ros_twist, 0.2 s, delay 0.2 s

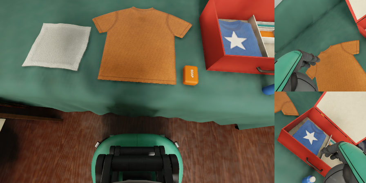R 375 -461 239, 0 0 -100, 100 0 0, 96, tips 15 -12 123, 21 106 124, 4 106 125, -13 107 122, -28 104 102. L 492 -77 364, 0 0 -100, -100 0 0, 96, tips 15 12 123, 21 -106 124, 4 -106 125, -13 -107 122, -28 -104 102. Base. Head 0 43. Camera 276 -1 417, 31 0 -95, 0 -100 0

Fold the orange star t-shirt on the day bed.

right_twist: {linear: {x: 0.000, y: 0.000, z: 0.000}, angular: {x: 0.00, y: 0.00, z: 0.00}}
right_gripper: {position: 0.096}
right_thumb: {thumb_x: 0.000, thumb_y: 0.000, thumb_z: 0.000}
right_index: {index_x: 0.000, index_y: 0.000, index_z: 0.000}
right_middle: {middle_x: 0.000, middle_y: 0.000, middle_z: 0.000}
right_ring: {ring_x: 0.000, ring_y: 0.000, ring_z: 0.000}
right_little: {little_x: 0.000, little_y: 0.000, little_z: 0.000}
left_twist: {linear: {x: 0.000, y: 0.000, z: 0.000}, angular: {x: 0.00, y: 0.00, z: 0.00}}
left_gripper: {position: 0.096}
left_thumb: {thumb_x: 0.000, thumb_y: 0.000, thumb_z: 0.000}
left_index: {index_x: 0.000, index_y: 0.000, index_z: 0.000}
left_middle: {middle_x: 0.000, middle_y: 0.000, middle_z: 0.000}
left_ring: {ring_x: 0.000, ring_y: 0.000, ring_z: 0.000}
left_little: {little_x: 0.000, little_y: 0.000, little_z: 0.000}
cmd_vel: {linear: {x: 0.042, y: 0.016}, angular: {z: -0.06}}
head: {pan: 0.00, tilt: 0.00}
